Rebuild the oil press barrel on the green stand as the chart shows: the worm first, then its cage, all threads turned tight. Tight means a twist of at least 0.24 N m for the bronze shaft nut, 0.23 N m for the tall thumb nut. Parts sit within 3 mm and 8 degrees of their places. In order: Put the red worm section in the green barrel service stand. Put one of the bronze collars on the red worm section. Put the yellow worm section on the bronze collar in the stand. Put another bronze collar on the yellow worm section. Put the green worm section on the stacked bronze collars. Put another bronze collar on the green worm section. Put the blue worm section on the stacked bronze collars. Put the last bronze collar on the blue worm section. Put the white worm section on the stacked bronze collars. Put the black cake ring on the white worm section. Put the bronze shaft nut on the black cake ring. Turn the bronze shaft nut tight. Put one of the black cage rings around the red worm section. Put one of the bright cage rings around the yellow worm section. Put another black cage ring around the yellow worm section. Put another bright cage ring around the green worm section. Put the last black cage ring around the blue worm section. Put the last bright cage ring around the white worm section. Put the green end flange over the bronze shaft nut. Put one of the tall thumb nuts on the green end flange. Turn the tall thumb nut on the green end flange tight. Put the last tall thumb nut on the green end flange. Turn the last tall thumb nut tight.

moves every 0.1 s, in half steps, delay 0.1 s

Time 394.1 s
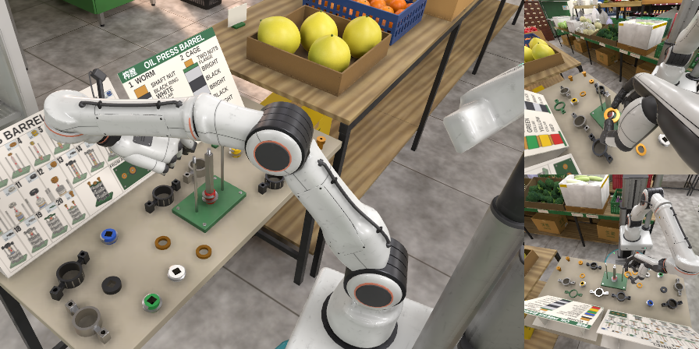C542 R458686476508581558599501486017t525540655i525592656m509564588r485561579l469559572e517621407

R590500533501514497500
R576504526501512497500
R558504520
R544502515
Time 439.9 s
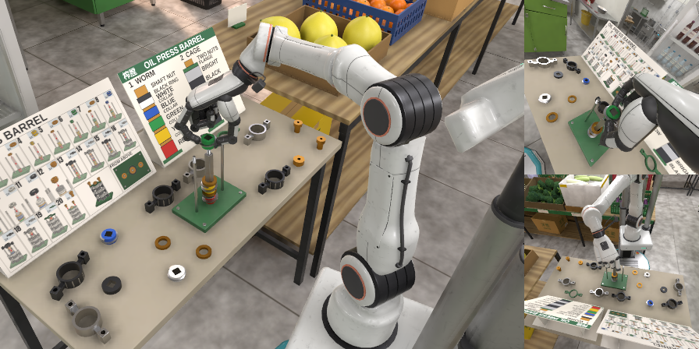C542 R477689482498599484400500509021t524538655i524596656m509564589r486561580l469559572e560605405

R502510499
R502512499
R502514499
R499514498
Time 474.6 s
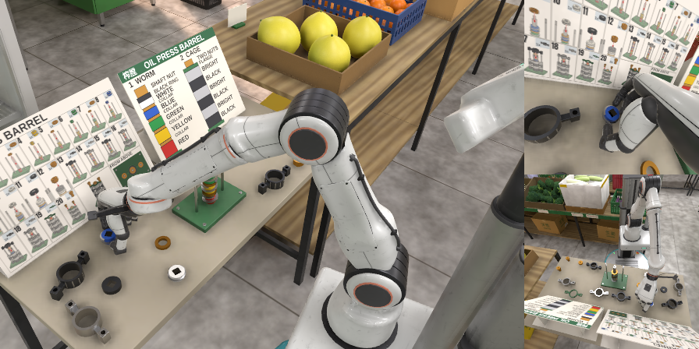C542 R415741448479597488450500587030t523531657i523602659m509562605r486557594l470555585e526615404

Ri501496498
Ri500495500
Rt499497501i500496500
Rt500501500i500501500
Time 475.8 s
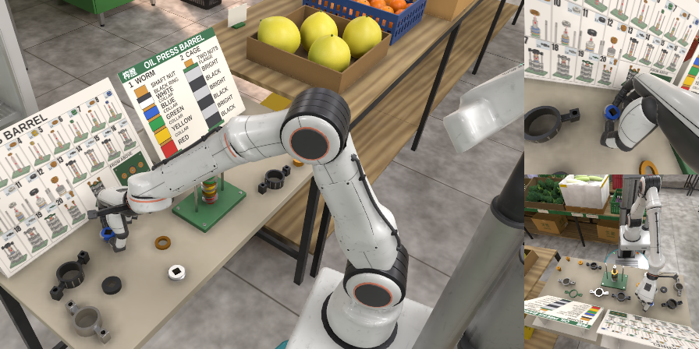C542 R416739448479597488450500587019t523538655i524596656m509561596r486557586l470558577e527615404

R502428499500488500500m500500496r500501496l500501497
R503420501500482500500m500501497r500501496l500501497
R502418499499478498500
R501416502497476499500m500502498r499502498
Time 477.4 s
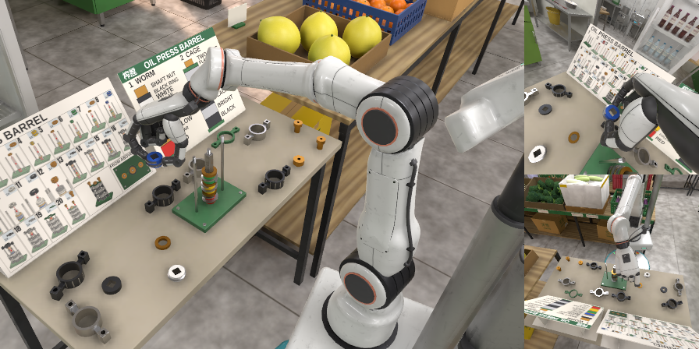C542 R451689468492597478404498529021t523538655i524596656m509564589r486560580l469559573e558605402

R594474555498468496500
R588484552498470496500
R578490543497474497500
R561500536498482496500
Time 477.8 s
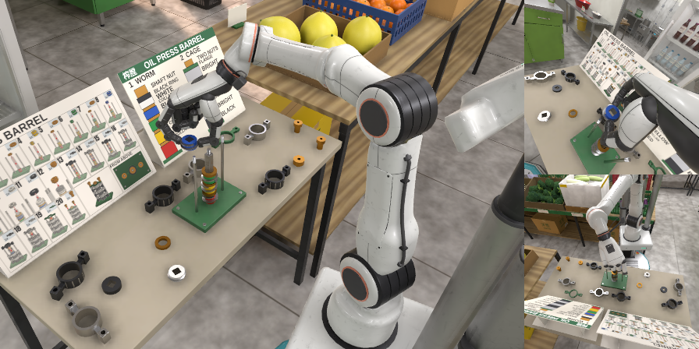C542 R470684478496597477400498508021t523538655i524596656m509564589r486560580l469559573e558606407

R545506525
R528506513
R514502507
hold
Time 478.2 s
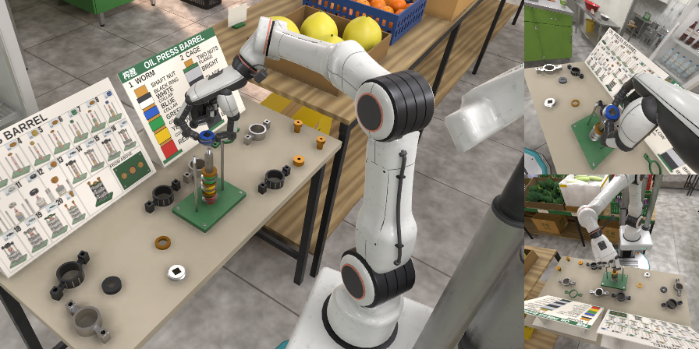C542 R477685482498597477400499505021t523538655i524596656m509564589r486560580l469559573e558606409

hold
R502500499499500498500
hold
hold
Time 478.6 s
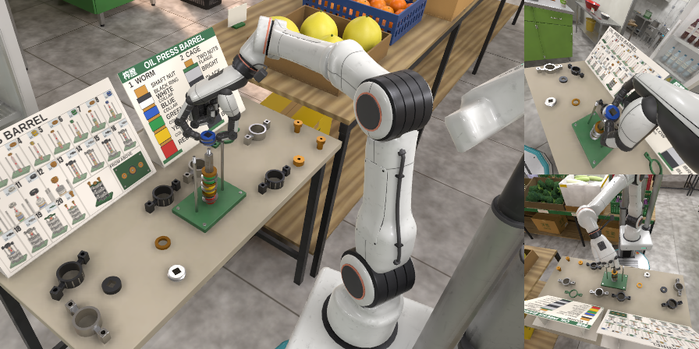C542 R477686482499597476400500505021t523538655i524596656m509564589r486560580l469559573e557607410

R504508498499500498500
R505522497497502499500
R504524498497502499500
R502514499
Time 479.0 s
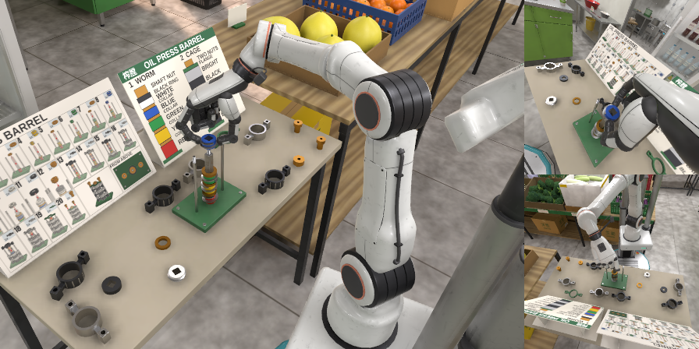C542 R477690482500597475400501506021t523538655i524596656m509564589r486560580l469559573e557607411

R502510499
R502512499
R502514499
R500514500
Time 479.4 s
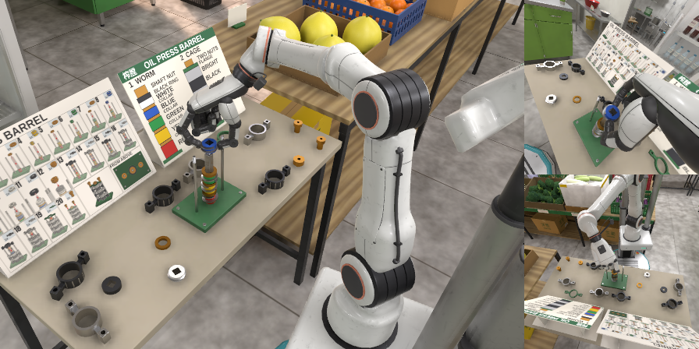C542 R478692482500597475400501506021t523538655i524596656m509564589r486560580l469559573e557607411

R502514499t503516494i502485494r500502499
R501514497
R501514497
R502512499
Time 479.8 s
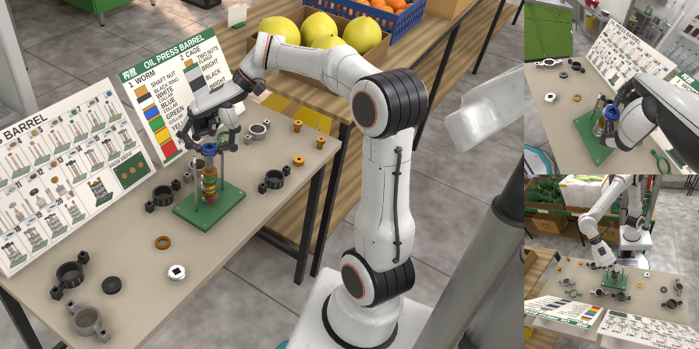C542 R477696482500597475400501506021t524538655i524596656m509564589r486561579l469559573e556607412

R502508499
hold
hold
hold
R502512499
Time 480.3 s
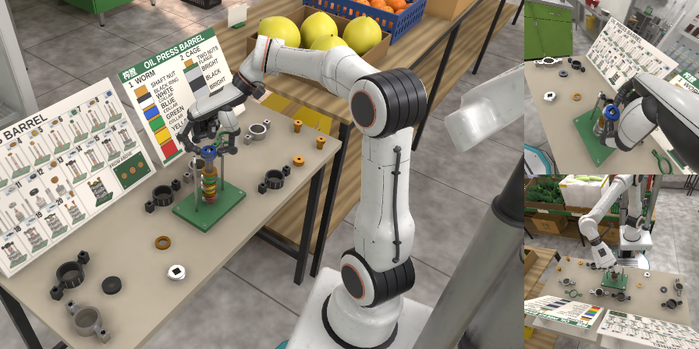C542 R477697482500597475400501506020t525538655i524596656m509564589r486561579l469559573e556607413

R502526499
R502536499
R502538499
R502532499
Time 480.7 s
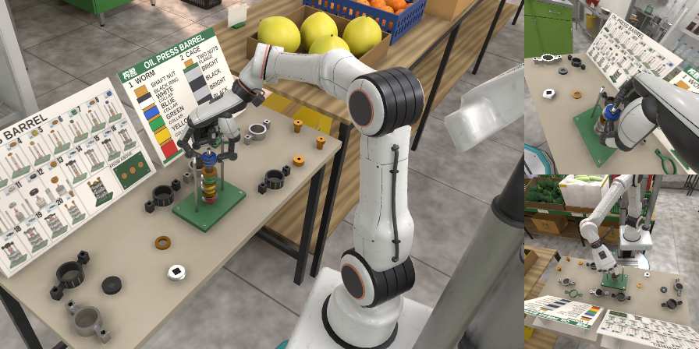C542 R477705482500597475400501506021t525538655i524596656m509564589r486561579l469559573e555608415

R504524498
R502518499
R502514499
hold
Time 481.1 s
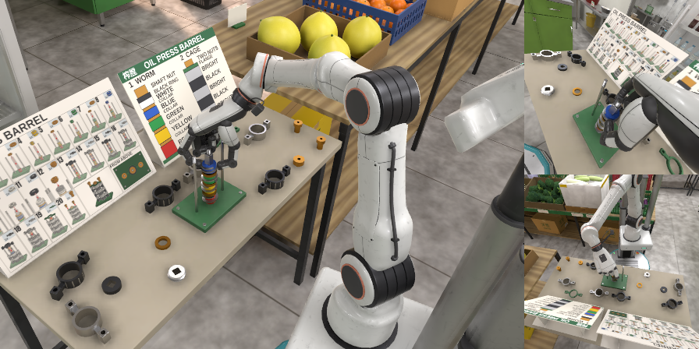C542 R477709482500597475400501506020t525538655i524596656m509564589r486561579l469559573e554609416

hold
Rt501515494
hold
R502500499t500512496i502488496
Rt500504499i500496499
Rt500499500i500501500
Rt500499500i500501500
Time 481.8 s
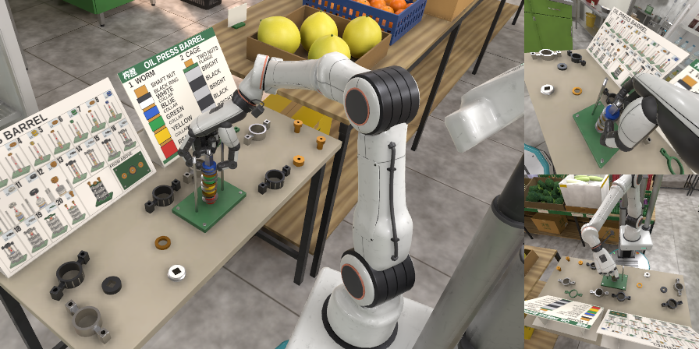C542 R477710482500597475400501506022t524537655i524597656m509564589r486561579l469559573e554608416

Rt500498500i500501500
Rt500498500i500502500
Rt498495503i499504504m500499502r500499502l500499502
Rt499495503i499505504m500499508l500500504
Ri499502502m500499508r500497508l500499505
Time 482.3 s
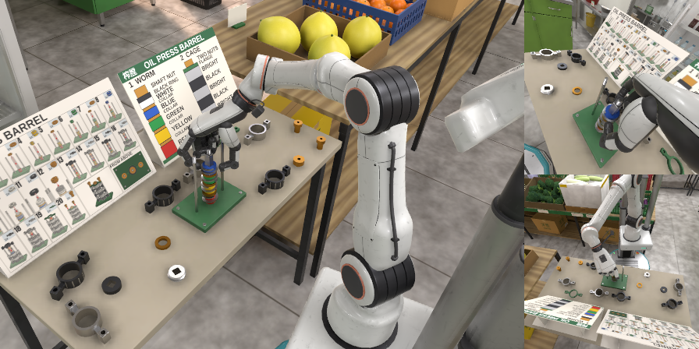C542 R478710482500597475400501506030t523532657i523603659m509562593r486560581l469559575e554608416

Rm500500509r500498505l501497507
R501494497m500500508r500496506l501497506
R501474497t499500500m500500506r500497505l501498504
R502450499l501500503
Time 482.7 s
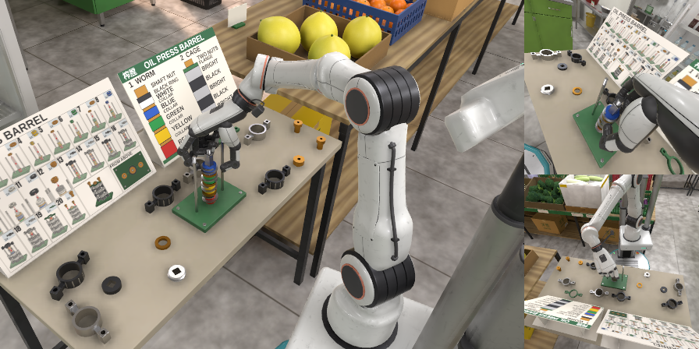C542 R478709482500597475400501506031t523530658i523603659m509562603r486556588l469556582e554608416

R502422499m500500502r500500503l501500502
R498406496r500501502
R489404481506500499500r500501502
R479412464515502500500r500501502
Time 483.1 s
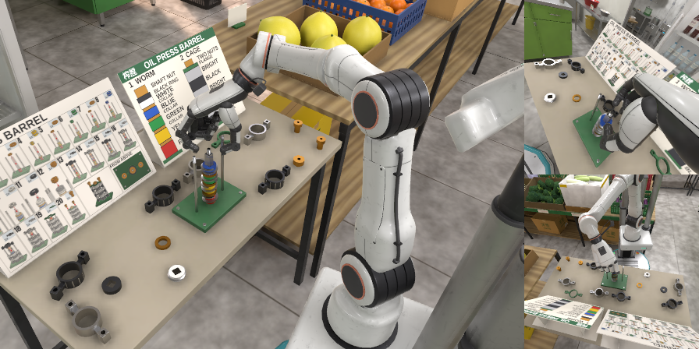C542 R477690481499597477400501506031t522530658i523603659m509562606r486556593l470555584e558606409

R466436441522504499500
R456468424523506498500
R450508422523508498500
R454538429520508500500
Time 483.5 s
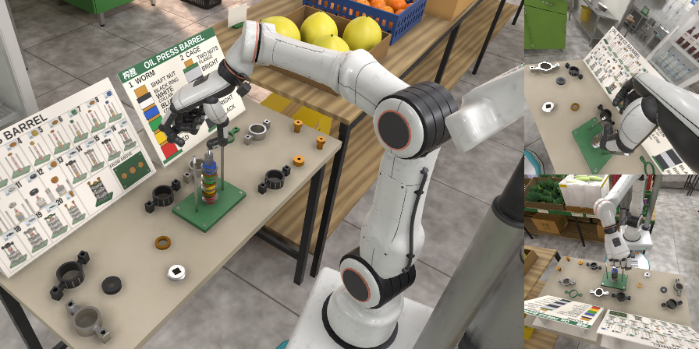C542 R467683467501600494401502511031t522530658i523603659m509562606r486557594l470555584e565604394

R460560437513506500500
R464570442510506502500
R467576447503506503500
R468578451499508503500
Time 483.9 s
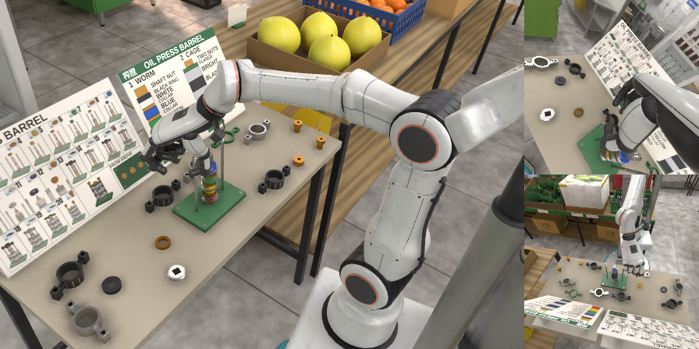C542 R459697455502600501401502516031t522530658i523603659m509562606r486557594l470555584e568604391

R472582458493508503500
R474586463487508506500
R481590474483508506500
R486592480479506507500
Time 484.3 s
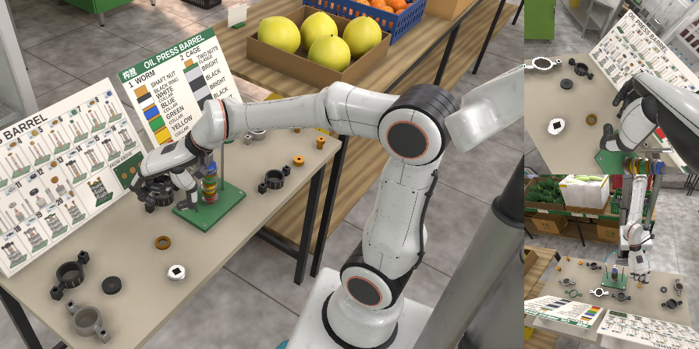C542 R452715447500600493402501521031t522530658i523603659m509562606r486557594l470555584e561604396

R491590491476506509500
R497582499476508509500
R499564503483506506500
R503548501
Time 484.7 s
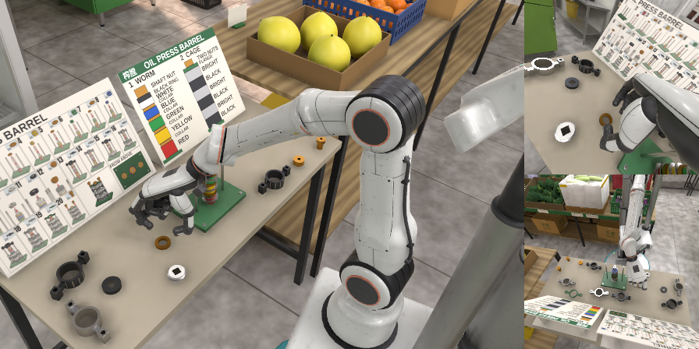C542 R451732445495597477403501525031t522530658i523603659m509562606r486557594l470555584e551607405

R503528501
R503512501
R503502501
hold
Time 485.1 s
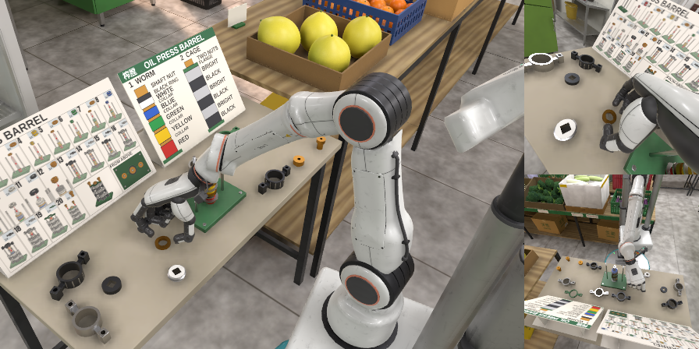C542 R451736445494597477403501525031t522530658i523603659m509562606r486557594l470555584e549607406

hold
R500498500
R500502500t501501498i500500499
R496512502t500503499i500497499m500500499r500501499
R494522501t501501497i501499497m499500500r500501500
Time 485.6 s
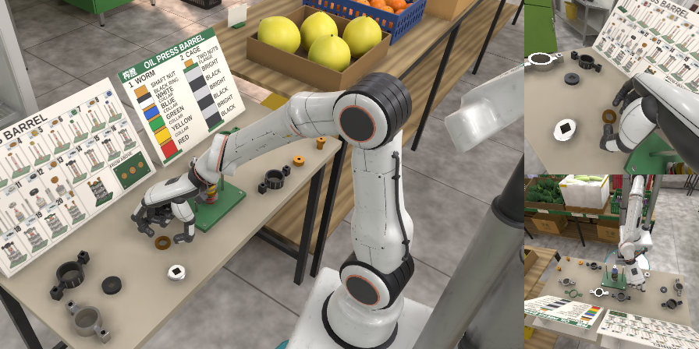C542 R451736445494597477403500526030t523531657i523602659m509562606r486557594l470555584e548608407

R494524501t500501500i500498500m500500499r500500499
R498522501t500503499i500497499m500500496r500500496l500501497
R500516500t500499499i500500499m500500501r499500500l500500501
R500512500m500500502
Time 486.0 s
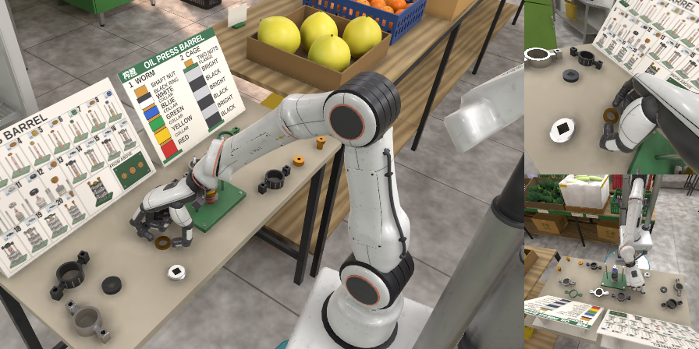C542 R449741445495597477403501525027t523533656i523600658m509562604r486557592l470556583e545609409

Ri500503500
R502504499r500500501
hold
Ri499503501
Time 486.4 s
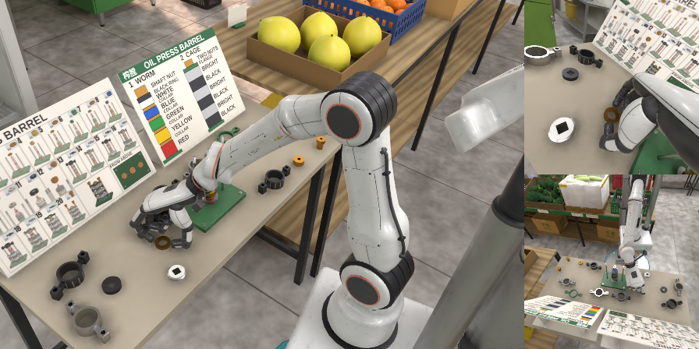C542 R449742445494597477403500526027t524533654i524600656m509562606r485557594l470555585e544609410

Rt500504501i500499501
Rt500506501i500496501
hold
Rt500504501i500496501
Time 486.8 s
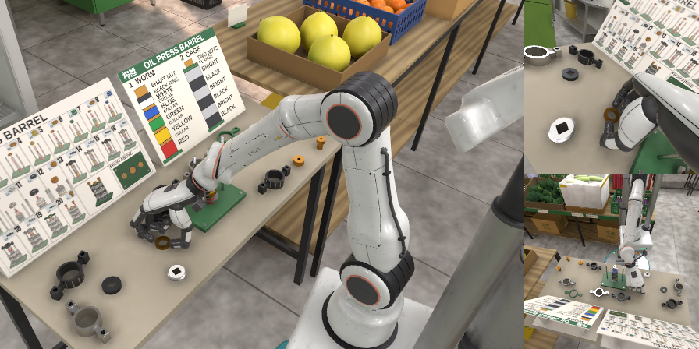C542 R449742445494597477403500526021t524537654i524597656m509562606r486557594l470555585e544609410

Ri500496500
Rt500502500i500496500
Rt500497500i500499500
Rt500503498i501495498m500500498r500500498l501500498
Rt501510497i502490496m500499495r500500496l501500496
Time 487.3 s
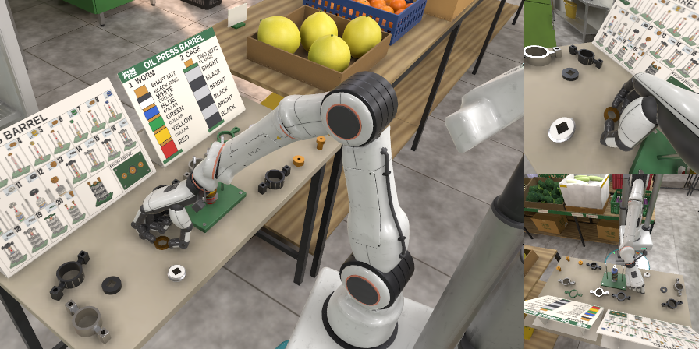C542 R449742445494597477403500526018t524539654i524594656m509562606r486557594l470555585e544609410

Rt501515495i502486494r500500496
Rt501514496i502487495m500500495r500500496l501501496
Rt501515496i502485495m500500495r500500496l501501496
Rm500500496r500501496
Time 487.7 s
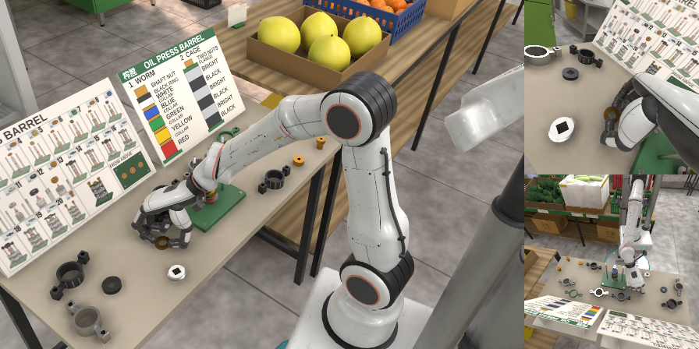C542 R449743445494597477403500526016t524540653i524593655m509562599r486557589l470556580e544609410

Rt501515495m500500496r500501496l500501497
R502502499m500500496r500501496l500501497
R502494499m500500496r500501496l500501497
R502486499m500501496r500501497l500501497
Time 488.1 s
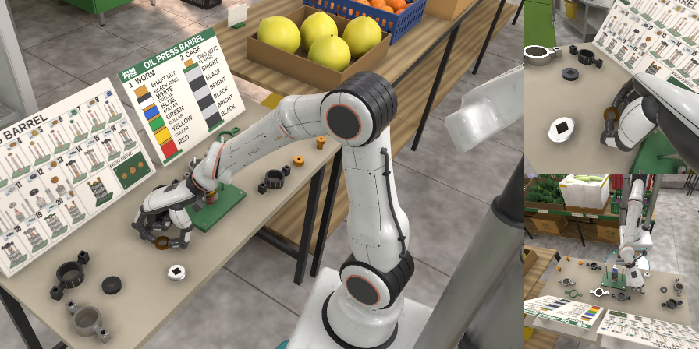C542 R449742445494597477403500525016t524540654i524592656m509562593r486558583l470558576e544609410

R504474498t501514495i503487494r500501497l500501497
R504464500503500501500t500509497i501491496m500501497r499502498l500501498
R509450500508498498500t500506498i501494497m500502498r499502498
R517438499514496496500t500508497i501492496r499502499
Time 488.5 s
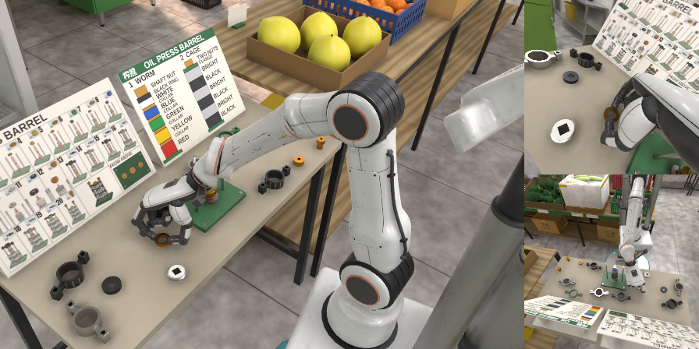C542 R450736445494597478403500526016t524540654i524592656m509563589r486559580l469559572e549607405

R530426499520494495500t501510496i502491496r500502499
R544416499523494494500t501511496i502489496
R554412502523492494500t501513495i502488495
R557414504520492495500t501515494i502486494
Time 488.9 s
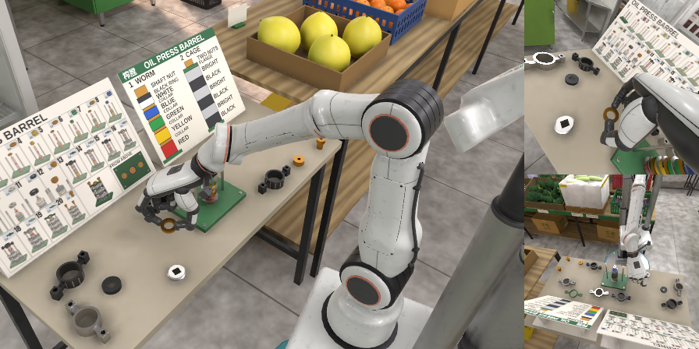C542 R457720446497600493402499522017t525540655i525592656m509564588r486561579l469559572e566604393

R559416508513492494500t501516494
R559416508506492495500t501517493i503484493
R559414512503490497500
R558416520497490497500
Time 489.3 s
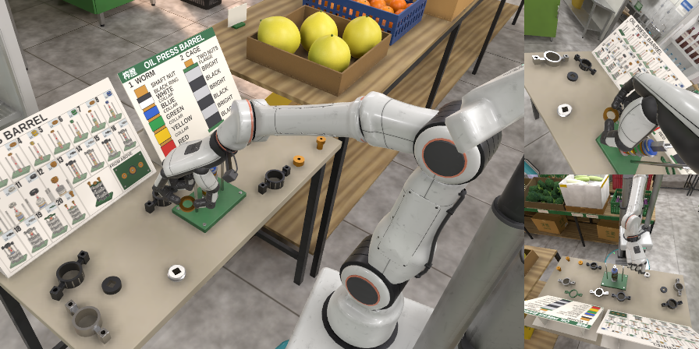C542 R469702447499600502401498516017t525540655i525592656m509564588r486561579l469559572e579606381

R548424542490492498500
R537438565486492498500
R518462586479492497500
R501484601474492497500
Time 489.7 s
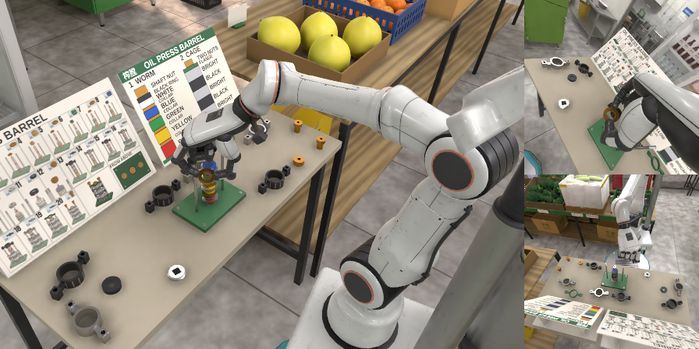C542 R479687457498600496401498510017t525540655i525592656m509564588r486561579l469559572e573605383

R491500604472492497500
R489506591473492499500
R491506570
R493506547496500500500
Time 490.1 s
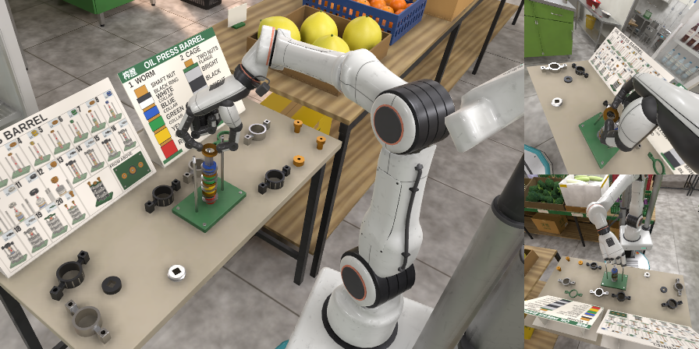C542 R478687476499597477400500504017t525540655i525592656m509564588r486561579l469559572e559606406

R496500524
R499500512
Rt501516494i502486494
Rt501511496i502490496
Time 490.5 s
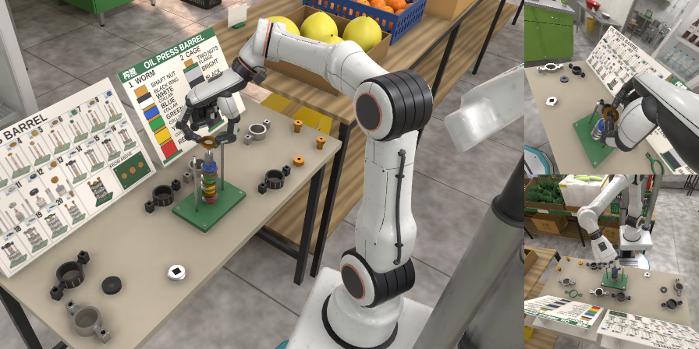C542 R477687481499597476400500505017t525540655i525592656m509564588r486561579l469559572e557607410

Rt500508497i501493497
hold
hold
hold
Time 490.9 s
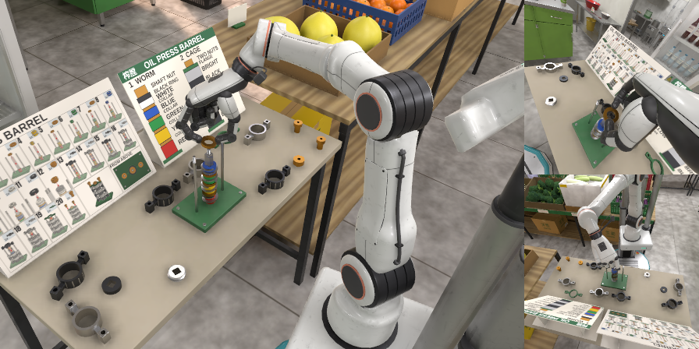C542 R477687481499597477400500505017t524540655i524592656m509564588r486561579l469559572e557607410

R501498497
hold
hold
R499500498
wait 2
R501508502493500494500
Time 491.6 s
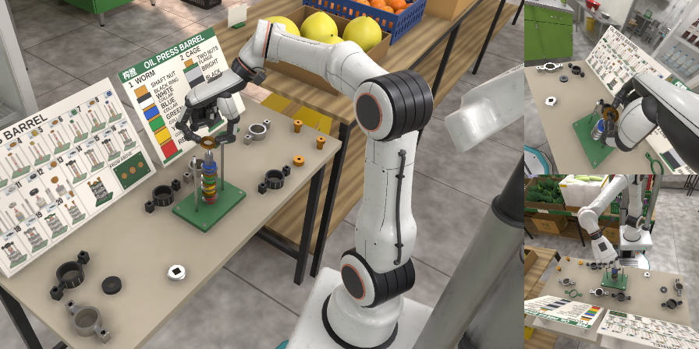C542 R476687481499597477400500505017t524540655i524592656m509564588r486561579l469559572e557606410

R499518503486500489500
R499520503490500492500t501509497i502492497
R500512500i501493498
R502508499i501492497
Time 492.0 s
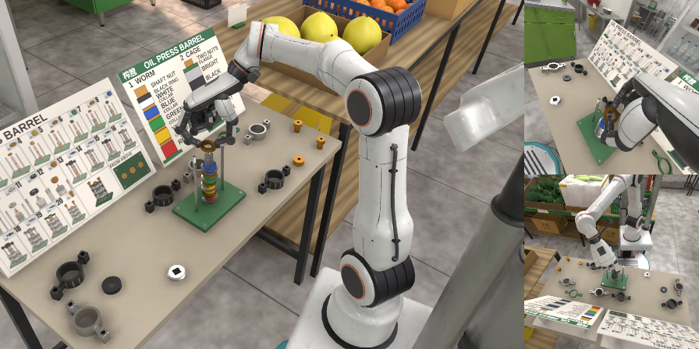C542 R477691481504595470400506505017t524540655i525592657m509564588r486561579l469559572e555608414

R502512499t501508497
R502514499
R502514499t500508497
R502514499
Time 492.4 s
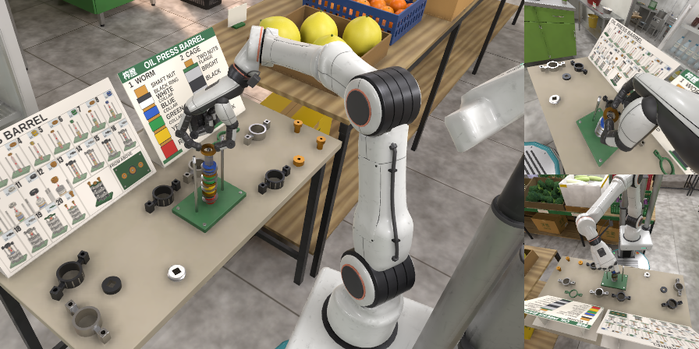C542 R477694481504595470400506505017t525540655i524592657m509564588r486561579l469559572e554608415

R502514499
R500514500
R499514498
R501508497
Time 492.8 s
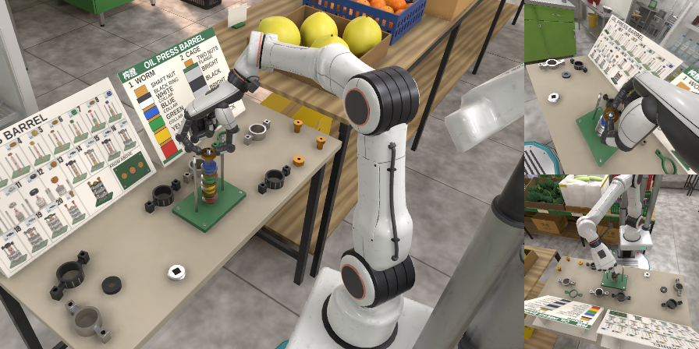C542 R477697482504595470400506505017t524540655i524592657m509564588r486561579l469559572e554608416

hold
hold
R502510499
R502522499
R502526499
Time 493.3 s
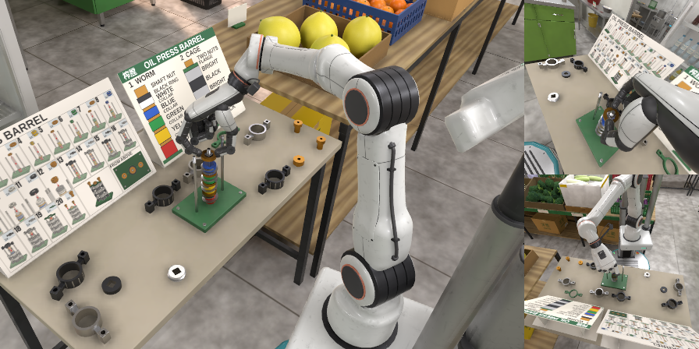C542 R477700481504595470400506505017t524540655i524592657m509564588r486561579l469559572e554609416

R500520500
R500514500
R501512497
R501506497
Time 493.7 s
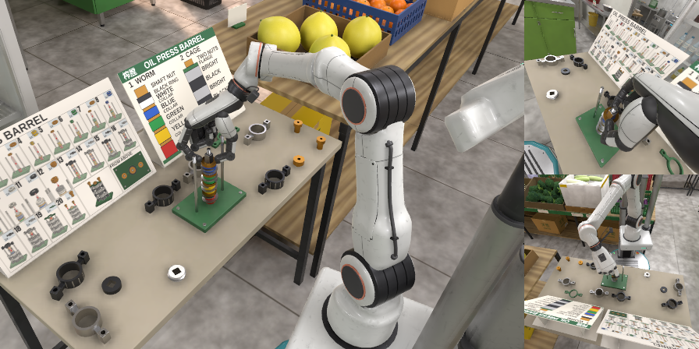C542 R477704482504595470400506505017t524540655i524592657m509564588r486561579l469559572e553609417

hold
hold
Rt500504499i500496499
Rt500500501i500499500
Rt500499500i500501500
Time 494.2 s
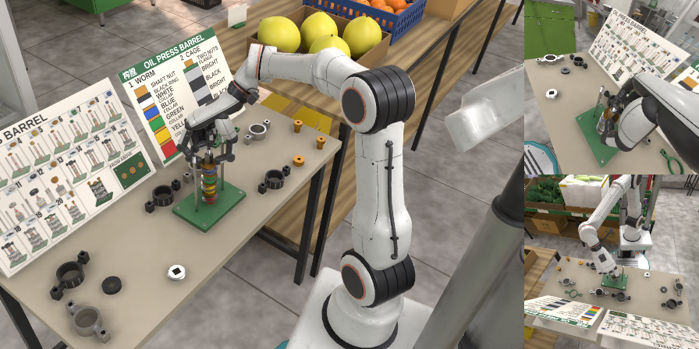C542 R477704481504595470400506505017t524540655i524592657m509564588r486561579l469559572e553609417

Rt500498500i500502500
Rt500497500i500503500
Rt499497500i499503500
Rt498492503i498508501m500498506r500498505l501498504
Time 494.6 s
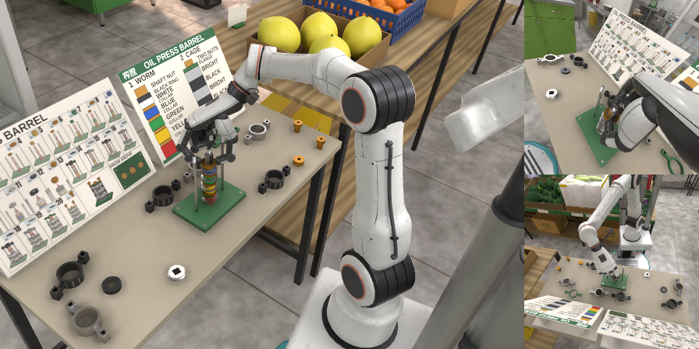C542 R477705481504595470400506505021t524537655i524595657m509564588r486561579l469559572e553609417

Ri499507502m500499508
Ri499505502m500499508r500497509l501498508
Rt500499500m500500509r500499506l501498506
R502486499m500499508r500500505l500500504
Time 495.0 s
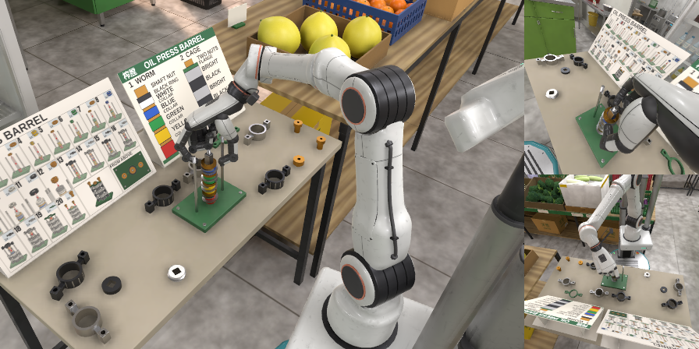C542 R477705481504595470400506505031t522530658i523602659m509563597r486558587l470556579e553609417

R502466499m500499506r500500503l500500502
R502440499r500500503l500500503
R501420497
R505418487500492500500r500499502
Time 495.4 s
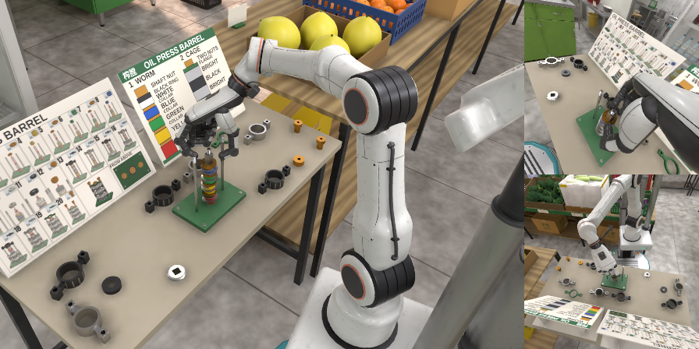C542 R477696481504595470400505505030t523530657i523602659m509562605r486558592l469556583e555608414

R512432468502482499500
R518464450503472501500
R524502434503466501500
R528530423503464501500
